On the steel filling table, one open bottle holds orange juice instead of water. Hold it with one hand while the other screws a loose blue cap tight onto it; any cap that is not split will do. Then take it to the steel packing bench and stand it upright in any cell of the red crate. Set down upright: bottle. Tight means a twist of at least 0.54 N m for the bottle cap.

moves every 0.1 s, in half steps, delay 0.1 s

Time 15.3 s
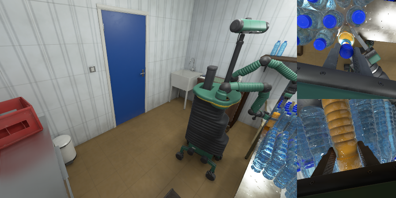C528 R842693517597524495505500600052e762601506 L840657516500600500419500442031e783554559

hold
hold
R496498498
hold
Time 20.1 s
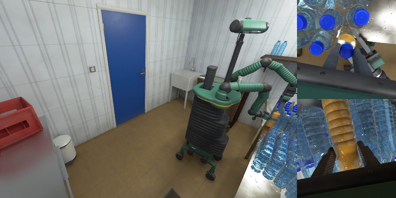C528 R842693516597524495505499600052e762602506 L840665517500600500419500442031e786557557

hold
L497504501
L497510501
L497514501
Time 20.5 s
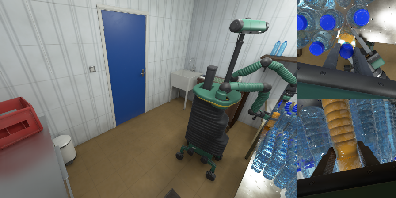C528 R842693517597524495505500600052e762601506 L841665517500600500419500442031e786557557

hold
L497514501
hold
hold
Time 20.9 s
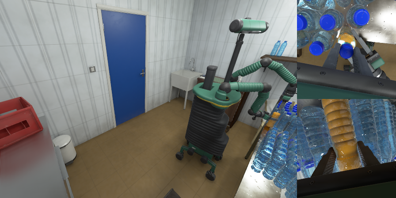C528 R842693517597524495505500600052e762602506 L840665517500600499419499442031e786557557

L497502501
L496494500
L496492500
L494492500
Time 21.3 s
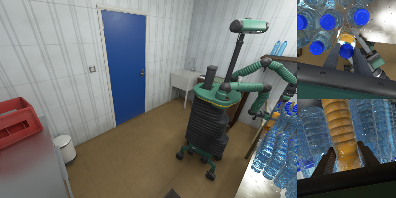C528 R842693517597524495505500600052e762601506 L840664517500600500419500442031e786557557

L494500500
L496508498
L496512498
L498512499
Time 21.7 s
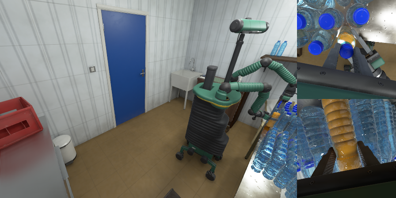C528 R842693517597524495505500600052e762601506 L840665517500600500419500442031e785557557

L496508500
hold
hold
L497502501
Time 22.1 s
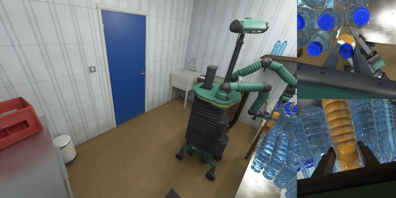C528 R842693517597524495505500600052e762602506 L840667517500600500419500442031e786557556

L497502501500502500500
L497504501500514500500
L496506500500534500500
L497506501500568500500
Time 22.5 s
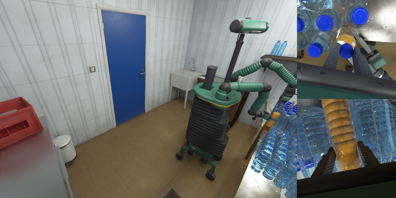C528 R842693517597524495505500600052e762601506 L840667517500600500415500448031e786557557

L497506501500598500500
L497506501500612500500
L496506500500616500500
L496506500500616500500
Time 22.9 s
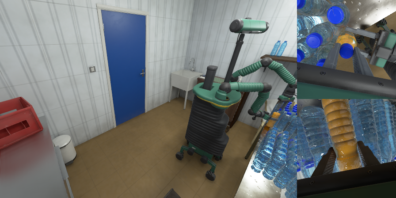C528 R842693517597524495505500600052e762601506 L840667517500600500400500504031e789557560

L497506501500616500500e527506524
L497506501500614500500
L497504501500614500500
L497504501500616500500
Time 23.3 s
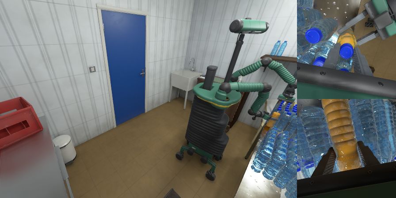C528 R842693517597524495505500600052e762601506 L840667517501600500444500583031e793557564

L497504501500616500500
L497504501500616500500
L497504501500616500500
L497504501500616500500
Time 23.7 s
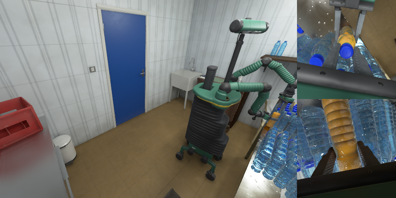C528 R842693516597524495505500600052e762601506 L840667517501600500525500597031e797558568

L497504501500614500500e530514523
L497504501500614500500
L497504501500616500500
L497502501500616500500
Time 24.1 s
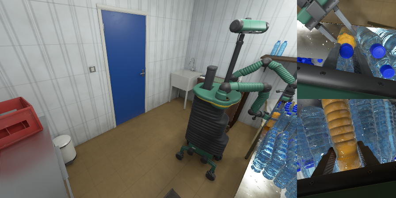C528 R842693516597524495505500600052e762601506 L840667517500600500588500547031e801559573

L497502501500616500500
L497502501500616500500
L497502501500616500500e528522520
L497502501500614500500
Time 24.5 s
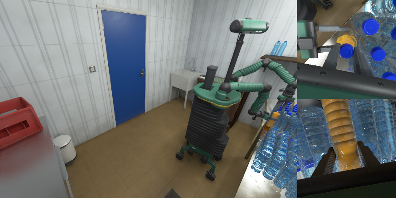C528 R842693516597524495505500600052e762601506 L840667517500600500594500465031e805562577

L497502501500614500500
L496502500500616500500
L497502501500616500500
L497502501500616500500e527530518
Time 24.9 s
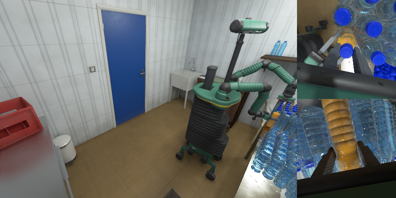C528 R842693516597524495505500600052e762601506 L840667517500600500537500407031e810565581

L497500501500616500500
L497500501500616500500
L496500500500608500512
L496500500500568500500
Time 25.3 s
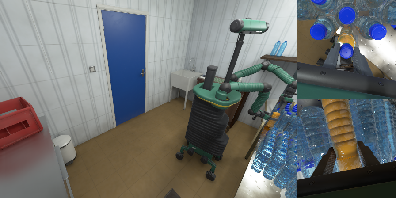C528 R842693517597524495505500600052e762601506 L840667517500600500456500410032e814570585

L497498501500526500500
L498498499
L496498498500492500500
L496498498500452500500e498498495
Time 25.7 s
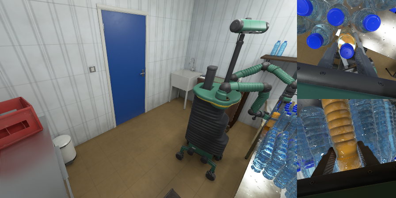C528 R842693516597524495505500600052e762601506 L840668517500600500439500421043e816572586

L498496499501410498500
L497496501501390498500
L496496500500388500500
L497496501500386500500
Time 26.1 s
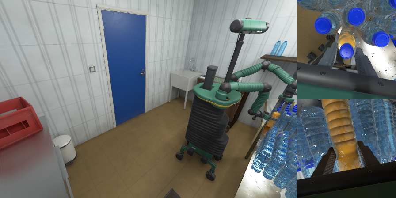C528 R842693516597524495505500600052e762601506 L840668517500600500498500400043e813569584

L498496499500386500500e485486483
L498496499500386500500
L497498501500386500500
L496498498500386500500
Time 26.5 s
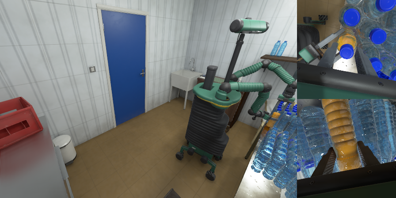C528 R842693516597524495505500600052e762601506 L840668517500600500573500432043e809565581

L496496498500394500500
L498496499500432500500
hold
L497498501
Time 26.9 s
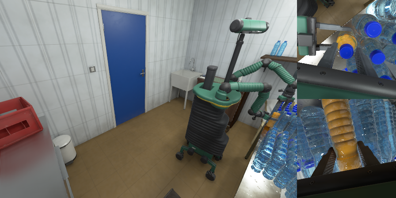C528 R842693516597524495505500600052e762601506 L840668517500600500599500487043e805561577

L497498501500500500460
L496498500500500500460
L496496498500500500460
L496496498
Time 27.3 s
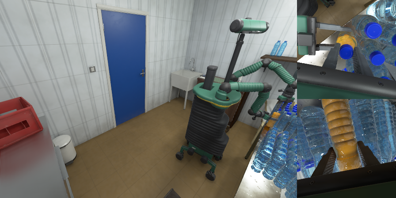C528 R842693516597524495505500600052e762601506 L840668517500600500599500487031e805561577

L496496498500508500500
L496496498500544500500
L498496499500584500500e522518515
L498496499500604500500
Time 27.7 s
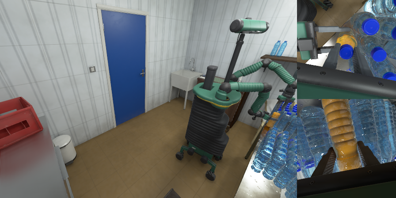C528 R842693516597524495505499600052e762601506 L840668517500600500594500466030e806562577

L497496501500606500500
L496496500500606500500
L496496500500608500500
L496496500500608500500e523526518
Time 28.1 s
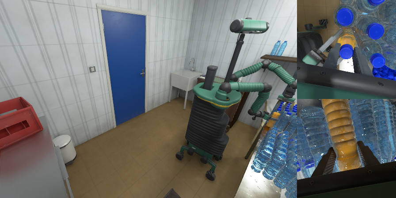C528 R842693516597524495505500600052e762601506 L840668517500600500543500410030e810565581

L496496500500608500500
L496496500500608500500
L496496500500600500500
L496494500500564500500
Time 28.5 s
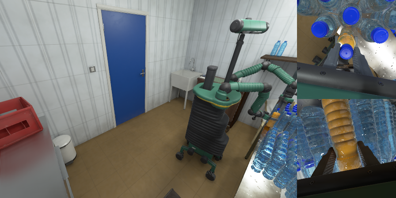C528 R842693517597523495505500600052e762601506 L840668517500600500467500406030e814570585

hold
hold
hold
L497494501500498500500
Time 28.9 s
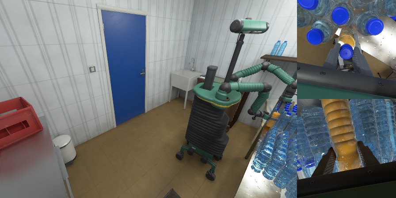C528 R842693516597524493507500600051e762601506 L840668517500600500451500413030e815571586

R497494501 L497492501500492500500
R495474502 L495474502
R491448501 L493450501
R487420501 L488422502501498498500e485474509
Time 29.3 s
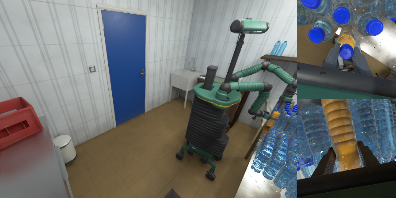C528 R842691516597525495505500600051e761599506 L840665517499600500454499411030e814570586

R485400500 L484400502
R485390500 L484390502
R485388500 L484388502
R486386498 L485388500
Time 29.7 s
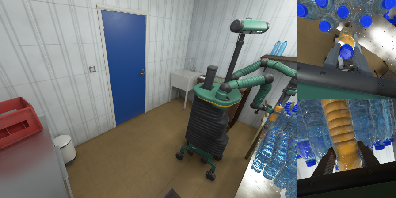C528 R840671517597525496505500600052e756582506 L837645517499600500454500411030e810563588

R486386498 L487388501
R486386498 L485388500
R485388500 L486388503
R487388506 L486388507e480484492
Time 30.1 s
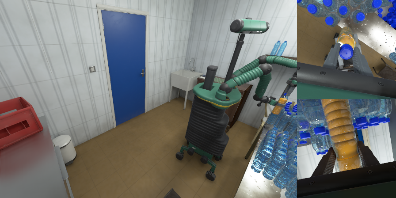C528 R837648517597525496505500600052e743561508 L835622517499600500454499411030e803556589

R488390513 L488390514
R492396525 L493396527
R496406535 L496406537
R501428541 L501428541
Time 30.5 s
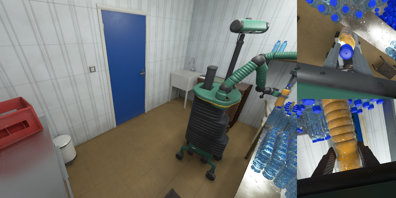C528 R836626520597525496505500600052e727546513 L834601521499600500454499411030e798552588

R502450538 L503450540
R502472522 L503474525
R500488506
hold
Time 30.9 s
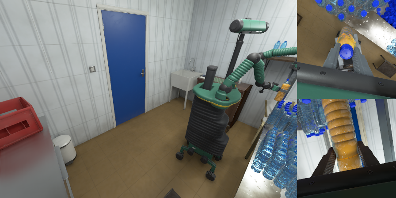C528 R837617527597525496504500600052e720542518 L834592528500600499454499411030e795549591

L497496497
hold
hold
E498499
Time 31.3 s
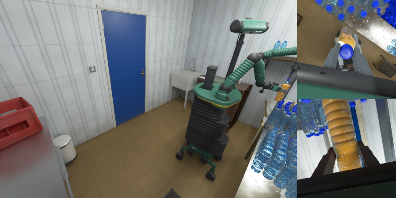C528 R837617527597525496504500600052e719542518 L834592527500600500454500411030e795549590

E484495
E456488
E423479
E392470
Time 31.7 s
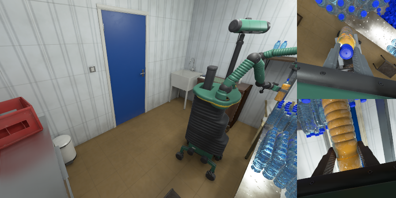C528 R837617527597525496504500600051e719542518 L834592527500600500454500411030e795549590

E370464
E361461
E366463
E384468
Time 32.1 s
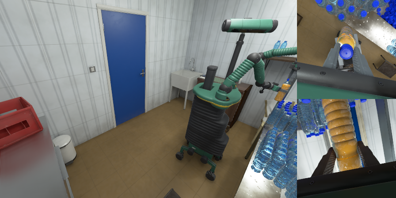C528 R837617527597525496504500600051e720542518 L834592527500600500454500411030e795549590

E414476
E449486
hold
hold
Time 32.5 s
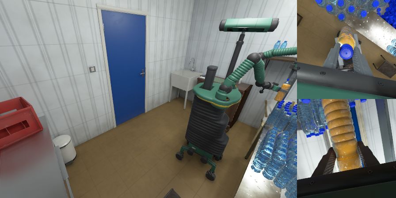C528 R837617527597525496504500600051e720542518 L834592527500600500454500411030e795549590

hold
hold
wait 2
R494494499
R494486499e504490499 L496486501e505492496
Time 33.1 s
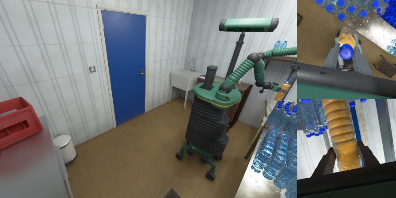C528 R837617527597525496504500600051e720542518 L834592527500600500454500411030e795549590

R496468498e504474499 L497470500e505476496
R496452498e502460499 L497454500e504462495
R494442499e497456500 L496444501e503460490
R494446499e499458498 L496446501e501460492
